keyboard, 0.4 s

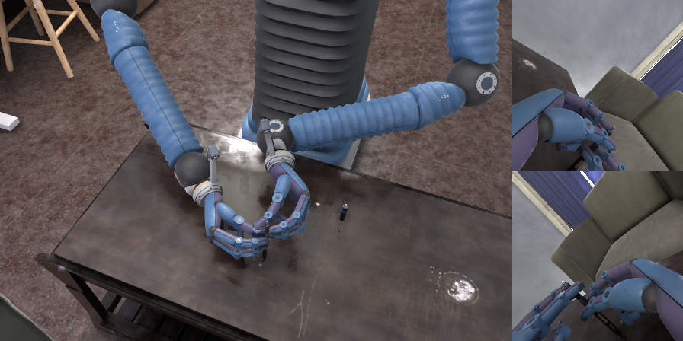R 17 730 435, 92 4 -39, -39 0 -92, 7, tips 14 31 144, 24 53 143, 6 53 142, -9 36 57. L 23 689 435, -51 6 -86, -86 -2 51, 16, tips 14 -26 145, 23 -57 143, 6 -57 142, -9 -31 70. Camera 807, 0 77 64, 100 0 0

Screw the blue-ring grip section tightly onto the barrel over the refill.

R> x7 L> d1 s1 i1 x10 thumb 0 -2 0 index 0 8 0 middle 0 7 0
